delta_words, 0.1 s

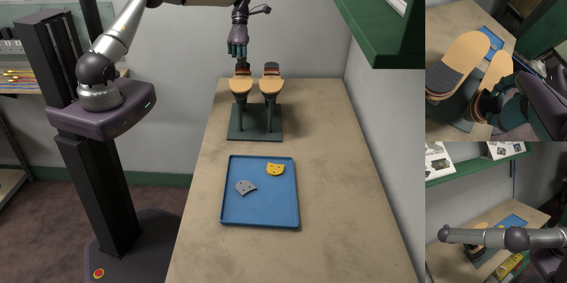R 87 532 1228, 1 100 0, -17 0 -99, 31, tips 15 23 124, 24 69 125, 6 69 125, -10 40 66, -22 39 60. Base. Camera 1576, -4 60 80, 100 6 0

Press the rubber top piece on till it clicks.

R left 1 down 14 tipleft 1 open 1t500501500i500501500m500500500r500500500l500500500 B500500500
